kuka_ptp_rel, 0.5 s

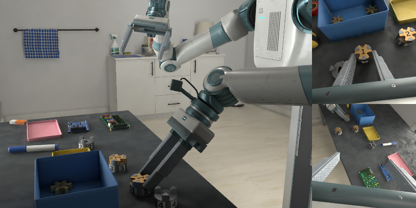R joints 52 34 -30 130 -107 88 0, 560 -72 262, 37 66 -66, 92 -37 13, 128. L joints 43 70 -63 123 -151 63 68, 605 413 28, 66 7 -75, 9 -100 -1, 43. Torso joints 681. Camera 685 1033 345, -15 -96 -23, -99 16 0

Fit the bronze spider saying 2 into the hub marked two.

R: PTP_REL {A1 -0.01, A2 0.03, A3 0.03, A4 0.06, A5 0.02, A6 0.00, A7 0.03}
L: PTP_REL {A1 0.31, A2 0.06, A3 0.09, A4 0.13, A5 0.60, A6 0.31, A7 -0.28}
L: GRIP(57.8)
